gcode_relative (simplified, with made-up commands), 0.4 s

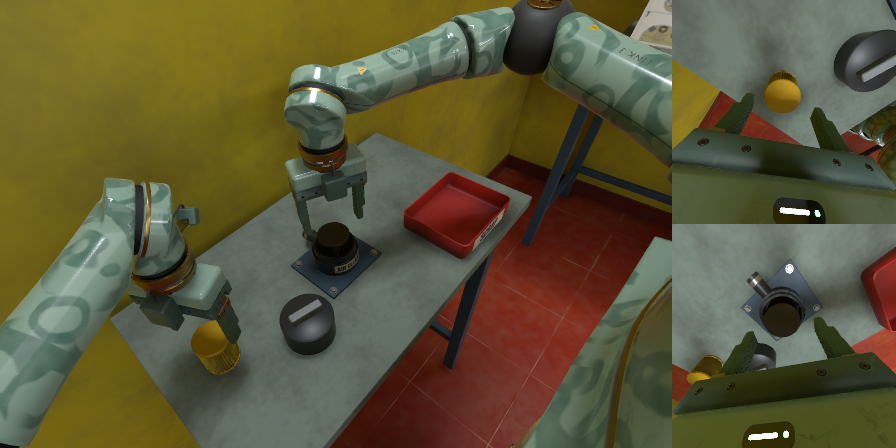R 533 -102 113, -1 -1 -100, -40 -91 1, 80. L 525 155 97, 0 0 -100, -85 -52 0, 80. Camera 183 178 551, 55 -44 -71, -69 -72 -8

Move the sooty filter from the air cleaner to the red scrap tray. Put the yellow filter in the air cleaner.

T1 G91 G1 X2.6 Y2.5 Z-35.8
T2 G91 G1 X2.7 Y-0.4 Z-35.0
